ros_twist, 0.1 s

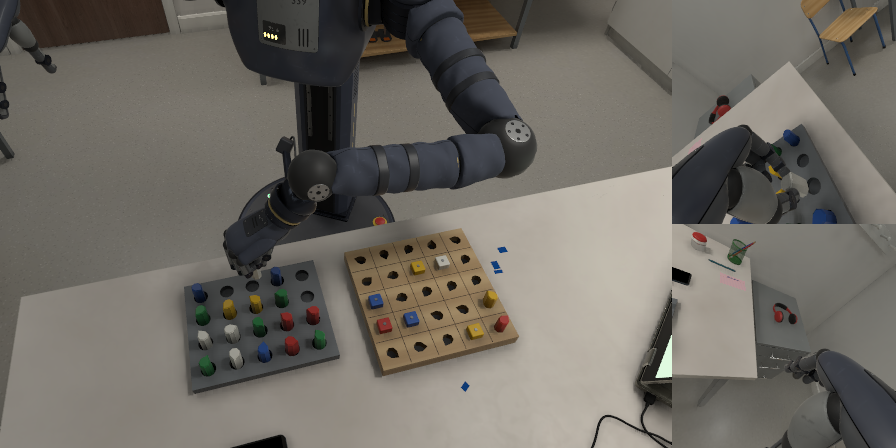R 475 -295 1062, 0 0 -100, 100 0 0, 96, tips 15 -12 123, 21 106 124, 4 106 125, -13 107 122, -28 104 102. L 533 80 833, 0 -1 -100, -56 83 -1, 4, tips 16 -34 124, 16 -61 125, 6 -44 71, -10 -40 63, -21 -40 57. Camera 944 346 1526, -60 -18 -78, -30 96 1

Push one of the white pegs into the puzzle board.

right_twist: {linear: {x: 0.000, y: 0.000, z: 0.000}, angular: {x: 0.00, y: 0.00, z: 0.00}}
right_gripper: {position: 0.096}
right_thumb: {thumb_x: 0.000, thumb_y: 0.000, thumb_z: 0.000}
right_index: {index_x: 0.000, index_y: 0.000, index_z: 0.000}
right_middle: {middle_x: 0.000, middle_y: 0.000, middle_z: 0.000}
right_ring: {ring_x: 0.000, ring_y: 0.000, ring_z: 0.000}
right_little: {little_x: 0.000, little_y: 0.000, little_z: 0.000}
left_twist: {linear: {x: -0.054, y: 0.155, z: 0.044}, angular: {x: 0.04, y: 0.00, z: 0.70}}
left_gripper: {position: 0.000}
left_thumb: {thumb_x: 0.000, thumb_y: 0.000, thumb_z: 0.000}
left_index: {index_x: 0.000, index_y: 0.000, index_z: 0.000}
left_middle: {middle_x: 0.000, middle_y: 0.000, middle_z: 0.000}
left_ring: {ring_x: 0.000, ring_y: 0.000, ring_z: 0.000}
left_little: {little_x: -0.006, little_y: -0.001, little_z: -0.010}
